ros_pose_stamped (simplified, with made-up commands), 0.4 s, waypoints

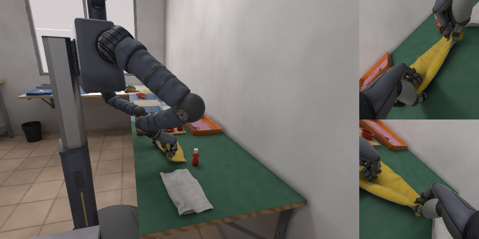R 297 -187 50, 15 0 -99, 97 -17 15, 0, tips 16 40 125, 22 52 126, 3 46 125, -13 47 122, -28 49 109. L 324 -16 17, 4 -6 -100, -87 49 -6, 31, tips 15 -23 125, 21 -69 125, 3 -70 125, -13 -70 122, -27 -73 109. Base. Camera -113 -931 522, 50 80 -33, 85 -52 3
right_pose: {position: {x: 0.2972, y: -0.1872, z: 0.0497}, orientation: {x: 0.763, y: 0.642, z: 0.060, w: 0.049}}
right_gripper: {position: 0.0000}
right_thumb: {thumb_x: 0.0161, thumb_y: 0.0403, thumb_z: 0.1249}
right_index: {index_x: 0.0222, index_y: 0.0525, index_z: 0.1263}
right_middle: {middle_x: 0.0031, middle_y: 0.0464, middle_z: 0.1250}
right_ring: {ring_x: -0.0127, ring_y: 0.0469, ring_z: 0.1220}
right_little: {little_x: -0.0280, little_y: 0.0490, little_z: 0.1094}
left_pose: {position: {x: 0.3236, y: -0.0161, z: 0.0166}, orientation: {x: -0.505, y: 0.862, z: -0.034, w: 0.003}}
left_gripper: {position: 0.0315}
left_thumb: {thumb_x: 0.0153, thumb_y: -0.0233, thumb_z: 0.1247}
left_index: {index_x: 0.0214, index_y: -0.0694, index_z: 0.1255}
left_middle: {middle_x: 0.0035, middle_y: -0.0702, middle_z: 0.1255}
left_ring: {ring_x: -0.0126, ring_y: -0.0702, ring_z: 0.1220}
left_little: {little_x: -0.0274, little_y: -0.0725, little_z: 0.1092}
base: {forward: 0.0000, left: 0.0000, turn_left: 0.000}

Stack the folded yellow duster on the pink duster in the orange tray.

right_pose: {position: {x: 0.2970, y: -0.1872, z: 0.0497}, orientation: {x: 0.763, y: 0.642, z: 0.059, w: 0.048}}
right_thumb: {thumb_x: 0.0216, thumb_y: 0.0853, thumb_z: 0.0966}
right_index: {index_x: 0.0182, index_y: 0.0251, index_z: 0.1121}
right_middle: {middle_x: 0.0056, middle_y: 0.0354, middle_z: 0.1179}
right_ring: {ring_x: -0.0126, ring_y: 0.0473, ring_z: 0.1219}
right_little: {little_x: -0.0279, little_y: 0.0493, little_z: 0.1094}
left_pose: {position: {x: 0.3232, y: -0.0160, z: 0.0160}, orientation: {x: -0.506, y: 0.862, z: -0.034, w: 0.003}}
left_gripper: {position: 0.0192}
left_thumb: {thumb_x: 0.0153, thumb_y: -0.0295, thumb_z: 0.1247}
left_index: {index_x: 0.0214, index_y: -0.0627, index_z: 0.1255}
left_middle: {middle_x: 0.0037, middle_y: -0.0635, middle_z: 0.1255}
left_ring: {ring_x: -0.0126, ring_y: -0.0642, ring_z: 0.1220}
left_little: {little_x: -0.0274, little_y: -0.0675, little_z: 0.1091}
base: {forward: -0.0002, left: 0.0000, turn_left: 0.000}
